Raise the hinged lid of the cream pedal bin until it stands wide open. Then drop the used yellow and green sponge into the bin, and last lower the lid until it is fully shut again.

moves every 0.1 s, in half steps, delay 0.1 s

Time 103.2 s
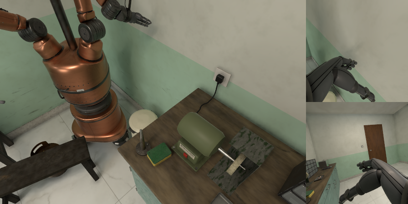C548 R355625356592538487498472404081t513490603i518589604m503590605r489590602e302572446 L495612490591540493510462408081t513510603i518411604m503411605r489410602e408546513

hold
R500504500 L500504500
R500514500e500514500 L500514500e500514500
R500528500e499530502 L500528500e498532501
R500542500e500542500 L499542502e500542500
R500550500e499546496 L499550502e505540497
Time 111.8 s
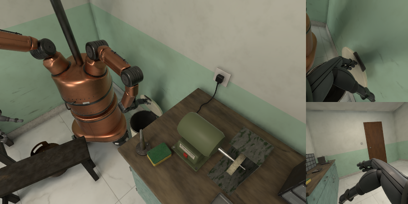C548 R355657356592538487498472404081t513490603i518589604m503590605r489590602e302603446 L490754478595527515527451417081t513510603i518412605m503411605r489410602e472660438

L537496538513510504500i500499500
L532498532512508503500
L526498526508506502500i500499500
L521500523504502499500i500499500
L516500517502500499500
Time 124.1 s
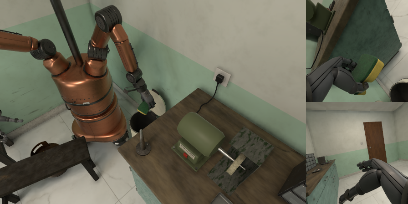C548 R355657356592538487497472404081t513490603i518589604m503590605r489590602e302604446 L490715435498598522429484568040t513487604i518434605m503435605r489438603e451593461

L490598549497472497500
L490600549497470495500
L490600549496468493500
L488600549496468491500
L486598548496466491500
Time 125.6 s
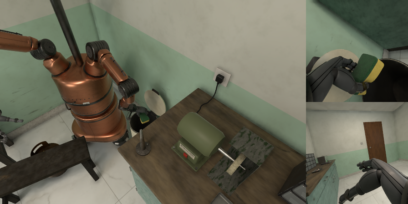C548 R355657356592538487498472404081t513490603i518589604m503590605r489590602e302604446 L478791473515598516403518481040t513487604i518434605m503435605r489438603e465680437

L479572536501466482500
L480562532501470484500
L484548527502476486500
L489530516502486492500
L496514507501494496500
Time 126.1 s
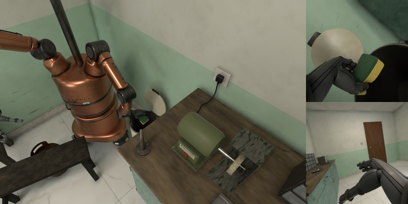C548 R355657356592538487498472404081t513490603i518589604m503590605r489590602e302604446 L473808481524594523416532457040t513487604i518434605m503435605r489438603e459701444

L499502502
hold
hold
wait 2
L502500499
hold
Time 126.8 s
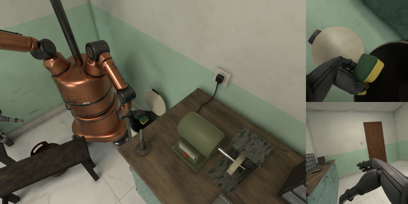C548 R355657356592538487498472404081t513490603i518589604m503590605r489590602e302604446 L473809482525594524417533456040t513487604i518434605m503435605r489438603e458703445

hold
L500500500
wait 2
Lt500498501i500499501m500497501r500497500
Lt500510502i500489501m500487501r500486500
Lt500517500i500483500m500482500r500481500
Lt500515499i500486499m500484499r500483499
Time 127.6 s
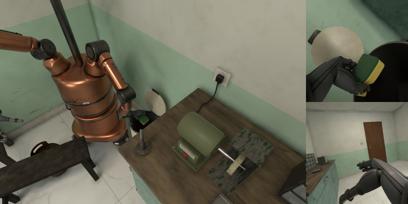C548 R355657356592538487498472404081t513490603i518589604m503590605r489590602e302604446 L473809482525594524417533456056t512495606i518425606m503427606r489429603e458703445

Lt500511498i500491498r500489499
L500496500t500504499i500497499m500497499
L500476500i499500500
L502452501t500493500i500507500m500506500r500505500e523460486
L506426502500496500500t500487500i500514500m500513500r500511500
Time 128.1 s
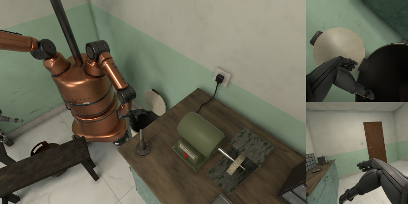C548 R355657356592538487498472404081t513490603i518589604m503590605r489590602e302604446 L473805482525594524417533456079t513507604i518415605m503416605r489415602e459701444

L511408505501492498500t500488500i500512500m500513500r500511500
L519402507502488494500t500489500i500510500m500511500r500511500
L524404509500484492500t500491500m500503500r500507500
L529406508500482492500t500496500m500503500r500503500
L532406511502480492500t501489499i500506500m500503500r500502500e538410507
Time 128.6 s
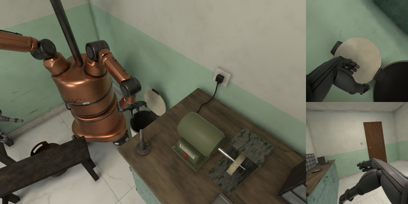C548 R355657356592538487498472404081t513490603i518589604m503590605r489590602e302604446 L478780483526593526423536448046t513490605i518431605m503430605r489430602e468681439

L534404512502480492500t500501500i500501500m500500501
L534406512502480492500t500502500i500499500m500501500
L534406512502480492500
L532408511502480492500
L528424510502482492500
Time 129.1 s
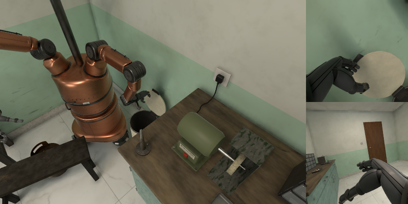C548 R355657356592538487498472404081t513490603i518589604m503590605r489590602e302604446 L487754487527591533437542435044t513489604i518432605m503432605r489431602e476655442

L521444506502488494500
L512470503501494496500e506470514
L504490501
hold
hold
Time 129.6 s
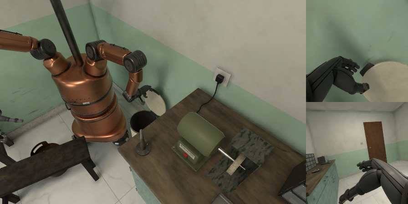C548 R355657356592538487498472404081t513490603i518589604m503590605r489590602e302604446 L491744488528589536444545430045t513489604i518432605m503432605r489431602e477642446

L511506512
L526512526
L540518541501498498500
L548522551
L548528551
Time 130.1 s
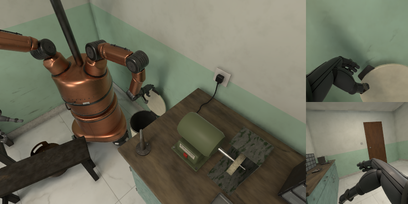C548 R355657356592538487498472404081t513490603i518589604m503590605r489590602e302604446 L497747494528589536445546430045t513490604i518432605m503432605r489431602e480644449

L542532543
L524536526499500502500
L505536506497500503500t500494500i500506500m500506500r500506500
L490528491t500496500i500502500m500501500
L481518480498500501500t501485498i500508499m500503499r500506500
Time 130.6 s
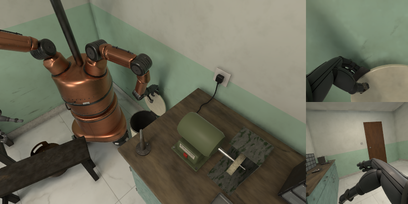C548 R355657356592538487498472404081t513490603i518589604m503590605r489590602e302604446 L504756501527590535444544430040t513487604i518434605m503435605r489434602e484653454

L470508473498500501500t500496500i500505500m500505500r500506500
L466498467498500501500t500497500i500505500m500504500r500501500
L464496465t499500501i500504501m500504501e489492482
L464498465499500502500t500498500i500502500m500500501r500502499e488498484
L462502464498500501500t501484496i500509498m500504499
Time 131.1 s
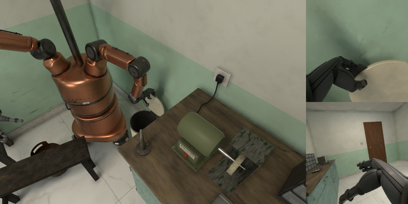C548 R355657356592538487498472404081t513490603i518589604m503590605r489590602e302603446 L495758493526591534444542429027t513480604i518441606m503440605r489438603e482654449

L462502466498498501500t502479493i500512496m500507498
L463504470504496499500t501489497i500505499m500502499r500499500
L461510478510494495500t499512503i500490502m500492501r500493500
L459514482512488487500t498526504i500481502m500486501r500489500
L457514483509482482500t499525503i500483501m500488501
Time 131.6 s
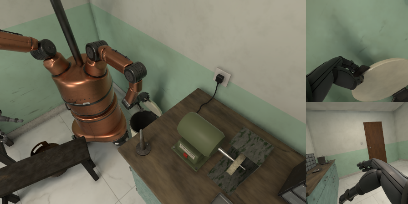C548 R355657356592538487497472404081t513490603i518589604m503590605r489590602e302604446 L485759486527589538448546429018t513472603i518443605m503439605r489436602e477657443

L459516484500478477500
L463518483491478474500i500496500
L465520484487478471500
L467522484487478471500
L468522487487478473500
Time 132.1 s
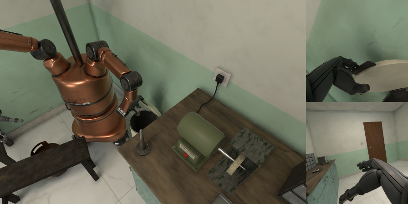C548 R355657356592538487498472404081t513490603i518589604m503590605r489590602e302604446 L475764481539582541475552419049t513492604i518430606m503430605r489430602e470668438

L467524484487478473500
L467526484489476474500e486534498
L468526487489476474500e485536500
L468528487489476472500e484536499
L468530487489476472500
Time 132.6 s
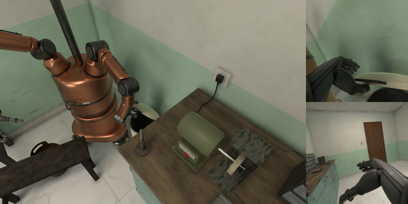C548 R355657356592538487498472404081t513490603i518589604m503590605r489590602e302604446 L467771477550575542506545411050t513492604i518430606m503430605r489430602e466677436

L468532487489476474500
L470532487486476475500t500499500
L470534487486476475500
L472536488484478475500
L474536488483478474500
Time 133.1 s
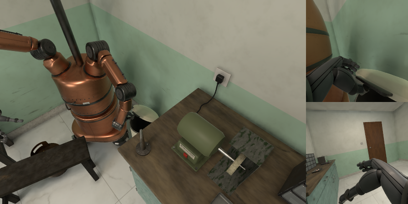C548 R355657356592538487498472404081t513490603i518589604m503590605r489590602e302604446 L458780473558567546536529412050t512493604i518430606m503430605r489430602e461686436

L477536487483478474500
L479538486480480475500
L481538488480482475500
L483538487480482475500t501499501
L484538485480480475500
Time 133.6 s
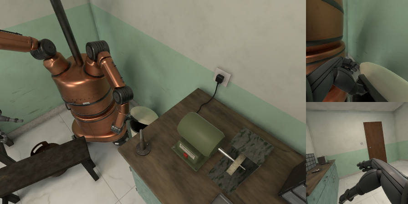C548 R355657356592538487498472404081t513490603i518589604m503590605r489590602e302604446 L453790470565560547557503418050t512492604i518430606m503430605r489430602e456693436

L484542485478480475500
L485544485478480477500t501499500
L485554485476486489500
L484564483473492500500
L485562485472498509500
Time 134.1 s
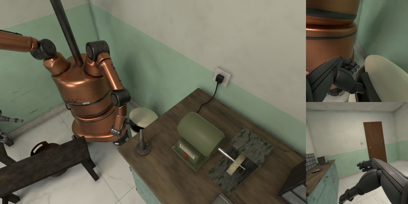C548 R355657356592538487498472404081t513490603i518589604m503590605r489590602e302604446 L448803465568558546568476430049t513491605i518430606m503430605r489430602e451700438

L487556488475500514500
L490550491480502513500
L493544494482504511500
L497538497485504510500
L499532498488502507500t501501499
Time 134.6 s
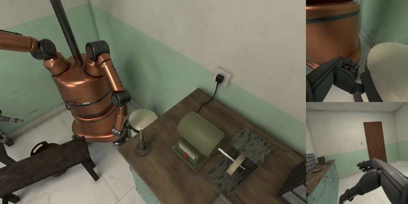C548 R355657356592538487498472404081t513490603i518589604m503590605r489590602e302604446 L445818462561572532570470435049t512491605i518430606m503430605r489430602e450706442

L497526495492502506500
L495520494494502505500
L492512491495500503500
L489508488
L487504486498500501500t501501500
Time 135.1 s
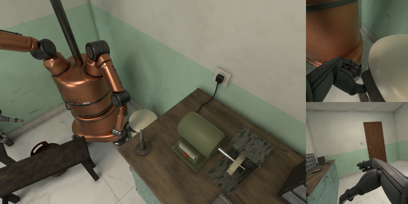C548 R355657356592538487498472404081t513490603i518589604m503590605r489590602e302604446 L444824460558577527571469436049t513492604i518430606m503430605r489430602e449710445

L485502485498500501500
L484498485498500501500t500500501
L484496485498500501500
L491498489498500501500
Lt499500500
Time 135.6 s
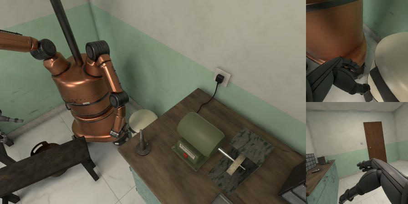C548 R355657356592538487498472404081t513490603i518589604m503590605r489590602e302604446 L440824456557578525571468437050t513492605i518430606m503430605r489430602e446710444

hold
hold
L488484490t500506500i500493500m500493500r500493500
L475466478502504501500t500517499i500482499m500481500r500481500
L472444469503512503500t500517499i500483499m500482500
L471430471505518506500t500512498
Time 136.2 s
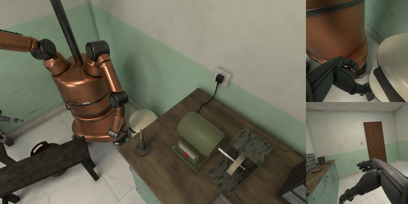C548 R355657356592538487498472404081t513490603i518589604m503590605r489590602e302604446 L437821454557578525570468436064t513499605i518422606m503422606r489422602e446707441

L477428479508524507500i500497499r500496500
L485432487510528507500
L492438493510530507500
L493440494508530507500
L493440496510530507500
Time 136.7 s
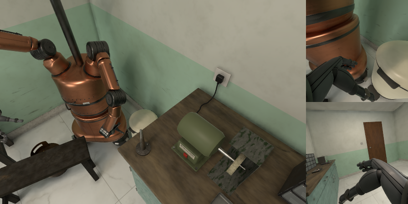C548 R355657356592538487498472404081t513490603i518589604m503590605r489590602e302604446 L432803448557580517555478420081t513510603i518413605m503411606r489410602e446692430

L493440496510530507500
L495440494510530507500
L495442494509528505500
L495452496507524504500
L497464497507518504500
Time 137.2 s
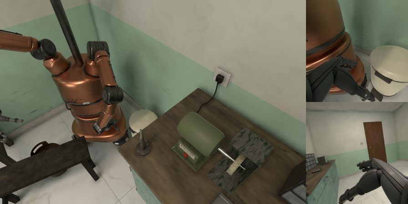C548 R355657356592538487498472404081t513490603i518589604m503590605r489590602e302604446 L430786447556583508531488406081t512510603i518413605m503411606r489410602e444680424

L498480499
L500494500502502501500
hold
hold
hold
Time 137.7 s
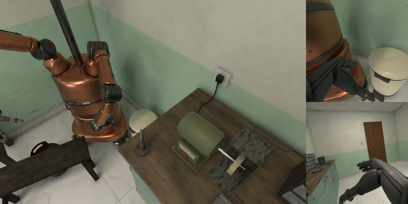C548 R355657356592538487498472404081t513490603i518589604m503590605r489590602e302604446 L430782446554584506524492403081t512510603i518412605m503411606r489410602e443676423

hold
hold
hold
hold
hold
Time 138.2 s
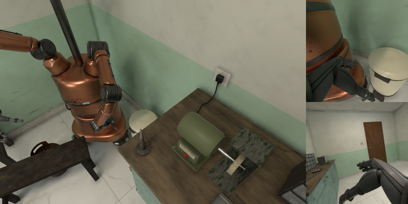C548 R355657356592538487498472404081t513490603i518589604m503590605r489590602e302604446 L430782446554584506524492403081t512510603i518412605m503411606r489410602e443676423

hold
hold
hold
hold
hold
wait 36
done
